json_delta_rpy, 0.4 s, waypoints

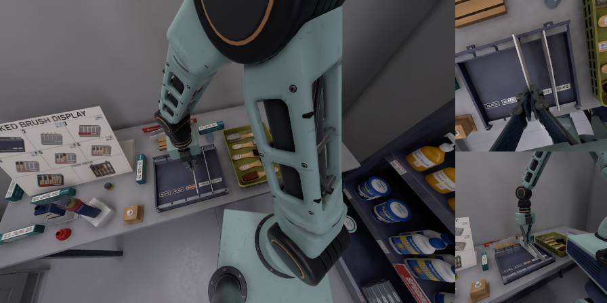R 270 316 104, 0 0 -100, 37 -93 0, 2. Base. Camera -11 142 695, 53 6 -85, 11 -99 0

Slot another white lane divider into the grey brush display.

{"arm": {"position": {"x": 1.4, "y": 0.7, "z": -26.4}, "rotation": {"roll": 0.0, "pitch": -0.1, "yaw": 0.1}, "grip": 0.00}, "base": {"forward": 0.0, "left": 0.1, "turn_left": 0.0}}
